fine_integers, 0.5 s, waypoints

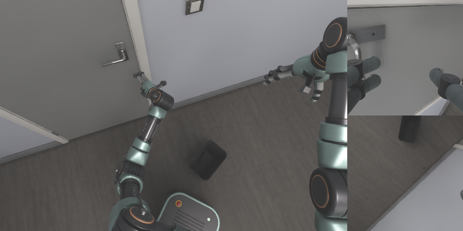R 623 7 1354, 0 0 -100, 0 100 0, 126, tips 0 -75 146, 12 74 147, -12 74 147. L 580 558 1003, 36 73 -58, -38 -45 -81, 56, tips 0 37 146, 12 -36 146, -12 -36 146. Camera 201 199 1943, 30 14 -94, 44 -90 1
62302,719,135379,1,-31397,34,12610,0,-7488,14559,1151,7362,14675,-1151,7362,14675,58011,55764,100337,-20933,6436,-1791,5568,0,3693,14569,1152,-3583,14633,-1151,-3587,14627

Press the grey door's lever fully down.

62348,731,135382,2,-31388,28,12610,0,-7487,14559,1152,7360,14675,-1151,7360,14675,58350,65191,106578,-19611,4486,997,5615,0,3642,14507,1152,-3641,14636,-1152,-3646,14631
